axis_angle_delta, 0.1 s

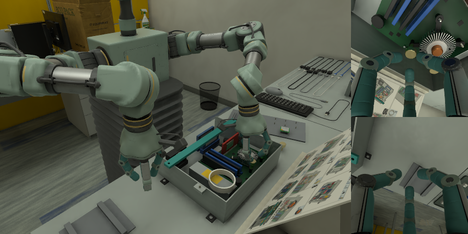R 496 -303 184, 0 0 -100, 1 -100 0, 32, tips 0 -24 146, 21 12 147, -21 12 147. L 586 63 92, 22 5 -97, -92 34 -19, 29, tips 0 23 147, 20 -11 146, -19 -11 146. Base. Camera 840 -520 587, -63 59 -51, 69 72 -2

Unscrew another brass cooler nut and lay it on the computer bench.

right position: 0.0 0.0 0.0; rotation: -0.97 -0.02 0.23 0.1; gripper: 3.2; thumb: 0.0 0.0 0.0; index: -0.1 0.0 0.0; middle: 0.0 0.0 0.0
left position: -0.1 0.0 -0.4; rotation: -0.41 -0.80 -0.44 0.2; gripper: 2.8; index: 0.0 0.0 0.0; middle: 0.0 0.0 0.0
base: 0.0 0.0 0.0
